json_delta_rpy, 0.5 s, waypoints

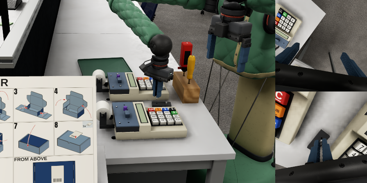R 638 65 59, 0 0 -100, 33 -94 0, 8. L 716 466 354, 0 0 -100, 0 100 0, 110. Base. Camera 1479 1145 711, -51 -74 -43, -84 55 5

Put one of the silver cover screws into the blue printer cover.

{"right": {"position": {"x": 83.7, "y": 53.7, "z": 55.6}, "rotation": {"roll": 0.0, "pitch": 0.0, "yaw": 0.8}, "grip": 0.00}, "left": {"position": {"x": 0.2, "y": 0.5, "z": -0.3}, "rotation": {"roll": 0.1, "pitch": 0.0, "yaw": 0.0}}, "base": {"forward": 0.3, "left": 0.0, "turn_left": 0.0}}
